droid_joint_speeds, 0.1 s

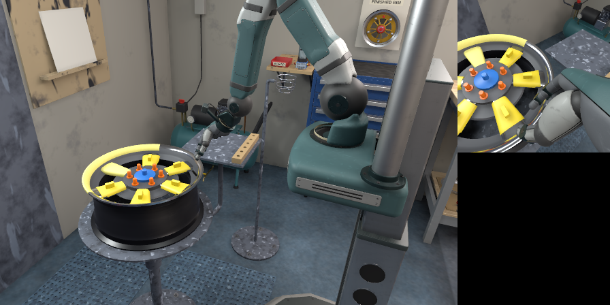R joints 6 31 141 -26 66, 485 -9 162, 31 52 -80, 53 -79 -31, 18, tips 15 24 124, 15 70 125, 7 44 74. Torso joints 725. Base. Camera 1 873 698, 34 -82 -46, -92 -40 2

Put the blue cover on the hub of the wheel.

done
